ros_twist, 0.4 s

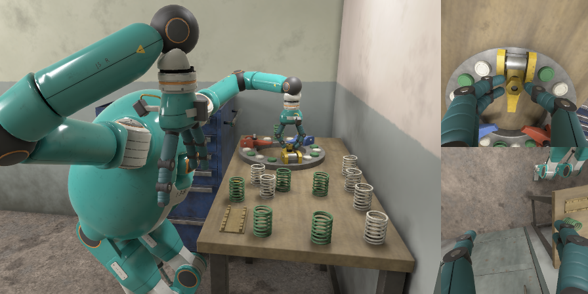R 328 -418 1069, 0 0 -100, 0 100 0, 126, tips 0 -75 146, 12 74 147, -12 74 147. L 432 376 889, 0 1 -100, -91 -42 -1, 32, tips 0 25 145, 12 -24 146, -12 -24 147. Base. Camera 544 -878 1287, -29 90 -31, 95 30 -2

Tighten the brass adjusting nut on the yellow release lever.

right_twist: {linear: {x: 0.000, y: 0.000, z: 0.000}, angular: {x: 0.00, y: 0.00, z: 0.00}}
right_gripper: {position: 0.126}
right_thumb: {thumb_x: 0.000, thumb_y: 0.000, thumb_z: 0.000}
right_index: {index_x: 0.000, index_y: 0.000, index_z: 0.000}
right_middle: {middle_x: 0.000, middle_y: 0.000, middle_z: 0.000}
left_twist: {linear: {x: -0.001, y: 0.000, z: 0.000}, angular: {x: -0.01, y: -0.01, z: 2.25}}
left_gripper: {position: 0.032}
left_thumb: {thumb_x: 0.000, thumb_y: 0.000, thumb_z: 0.000}
left_index: {index_x: 0.000, index_y: 0.000, index_z: 0.000}
left_middle: {middle_x: 0.000, middle_y: 0.000, middle_z: 0.000}
cmd_vel: {linear: {x: 0.000, y: 0.000}, angular: {z: 0.000}}
